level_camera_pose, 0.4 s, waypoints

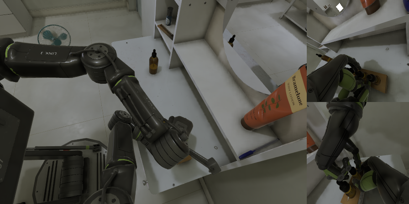R 110 556 164, 83 48 29, 34 0 -94, 6, tips 16 33 123, 16 64 125, 7 43 64, -10 41 58, -22 41 52. L 113 520 164, 0 100 0, -48 0 -88, 29, tips 15 -25 124, 24 -68 125, 6 -69 125, -10 -40 66, -22 -39 60. Base. Camera 594, 4 86 51, 100 -4 0
R528639291583548529534500406006t500500500i500500500m500500500r500500500l500500500 L528630291500600500452500412029t500500500i500500500m500500500r500500500l500500500 B500500500

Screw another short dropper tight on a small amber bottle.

R528640291583548530534500406000t505543476i509456473m500501498r499501498 L528630291500600500452500412021t500496500i500504500m500504500
